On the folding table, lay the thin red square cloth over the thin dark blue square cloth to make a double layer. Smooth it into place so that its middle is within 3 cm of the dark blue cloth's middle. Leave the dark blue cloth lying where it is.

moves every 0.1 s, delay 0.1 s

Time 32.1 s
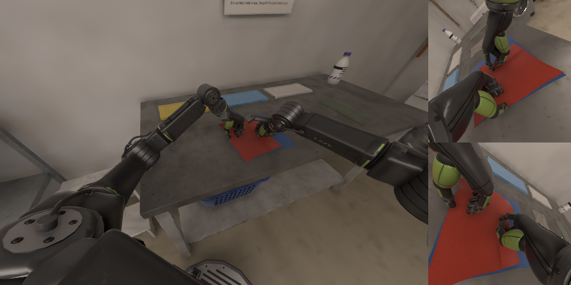C543 R552606366500600502509498600000t533578594i529611620m505540564r490538559l478537555e593556278 L521604374501600501406501466022t515472624i521435625m504435625r488434622l473432609e442588328

R522502506499504500500i498497502
R524502507499505500500
R525502507498505499500i496499501 Lt500502500
R523502507498505499500i495499501
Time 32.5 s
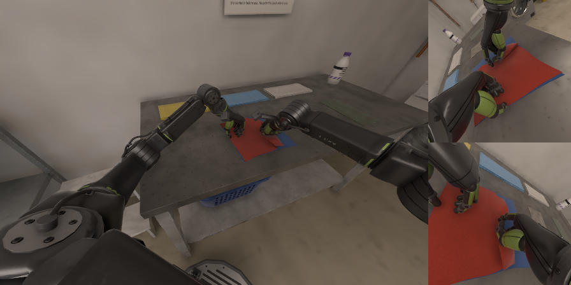C543 R559605369499600502513498599000t533578594i531608622m505540564r490538559l478537555e594556277 L521604374501600501406502466021t515471624i521434626m504435625r488434622l473432609e443588328

R522502507498505500500i496500500 Li499501499
R522502507499505500500 Li499502499
R521501507499504500500
R521499506499504499500i499501500 Lt500502501
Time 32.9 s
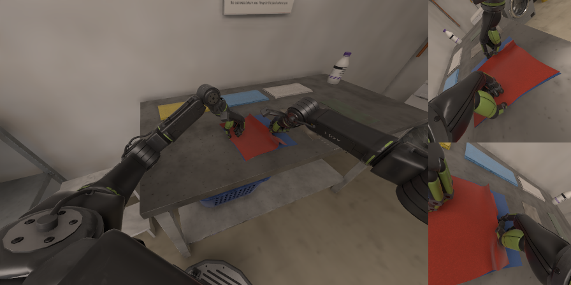C543 R568606372499600501519499598000t533578594i528608622m505540564r490538559l478537555e594556277 L521604374502600501406502466021t515471624i520434626m504435625r488434622l473432609e442588328

R513489503
R505477499i499501500
R500468495i501501500 Lt501503501i501501500
R498467490i502501499
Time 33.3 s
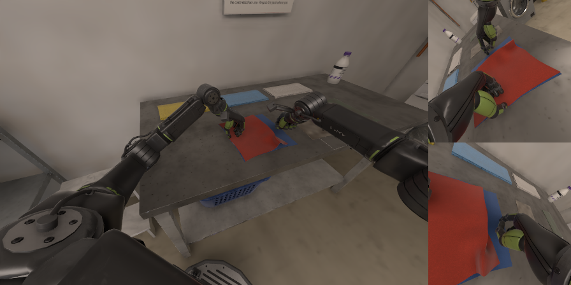C543 R573601374500600500522500597000t533578594i527609622m505540564r490538559l478537555e593554277 L521604374501600501406502466021t515471624i520435625m504435625r488434622l473432609e442588328

R498467486
R498468481
R497472473 Lt500503500
R497478468
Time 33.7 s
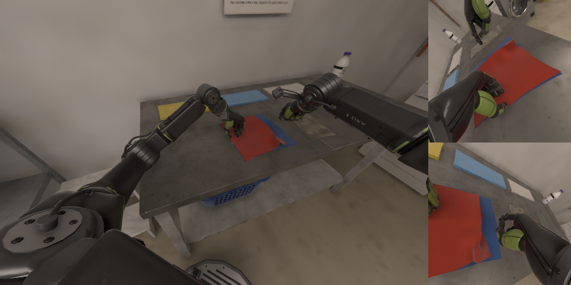C543 R573587368500600501523499597000t533578594i529610621m505540564r490538559l478537555e598546274 L521604374501600501406501466021t515471625i521435625m504435625r488434622l473432609e442588328

R498487477 Lt500504500
hold
R499499499
Lt500502501
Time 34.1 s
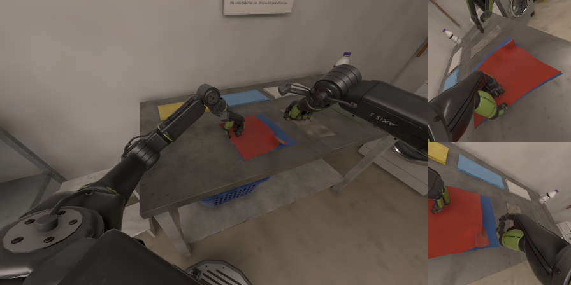C543 R572581359500600501523499597000t533578594i529610621m505540564r490538559l478537555e603543269 L521604374501600501406501466022t515473624i521435625m504435625r488434622l473432609e442588328

Li500499500
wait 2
R499499500
Lt500502501
R500499500 Li499499500
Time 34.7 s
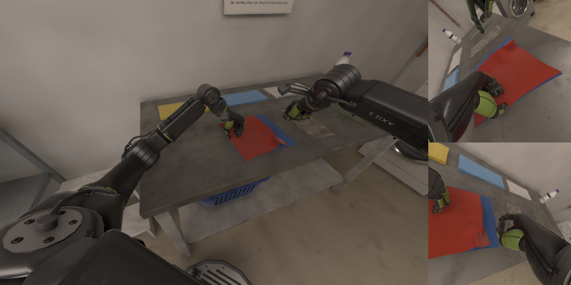C543 R571581359500600500523500597000t533578594i529610621m505540564r490538559l478537555e603543269 L521604374501600501406501466022t515472624i521435625m504435625r488434622l473432609e442588328

hold
Lt499502500
R500506494
R500520485500501500500
R501530477
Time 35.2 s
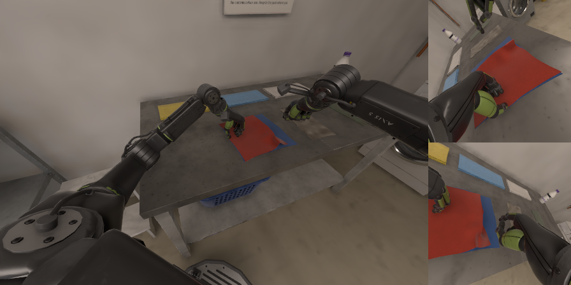C543 R571582359500600500523500597000t533578594i529610621m505540564r490538559l478537555e604543268 L521604374501600501406501466022t515472625i520435625m504435625r488434622l473432609e442588328

R501533475 Li501500500
R500531480
R500527490
R500522497 Lt500501500
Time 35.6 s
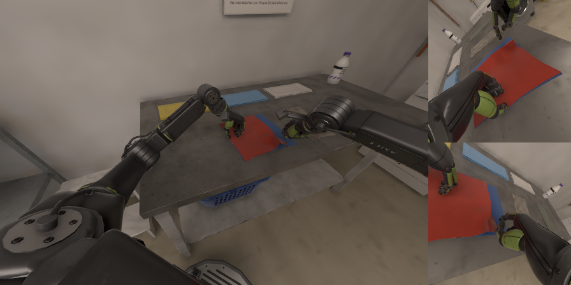C543 R571596350500600500523499597000t533578594i529610621m505540564r490538559l478537555e610550263 L521604374501600501406501466022t515472624i521435625m504435625r488434622l473432609e442588328

R499516499
R499512499
R499509499 Lt499501500
R500507499
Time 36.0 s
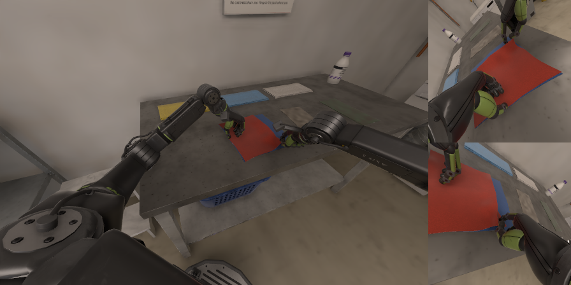C543 R571605349500600500523500597000t533578594i529610621m505540564r490538559l478537555e611554263 L521604374501600501406501466022t515472624i521435625m504435625r488434622l473432609e442588328

Li500499501
Ri500499501
Ri500498501
hold
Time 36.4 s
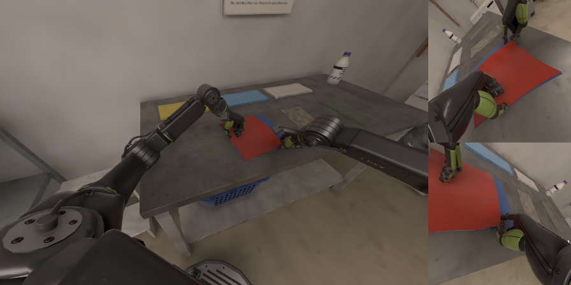C543 R571606349500600501523499597000t533578594i529611621m505540564r490538559l478537555e611554263 L521604374501600501406501466022t515472624i521435626m504435625r488434622l473432609e442588328

R503502499499501500500
R510502499499502500500i500498501
R516502498498503500500 Lt499500501
R519502497498504500500
R519502497499505500500i498497502 Li499499500
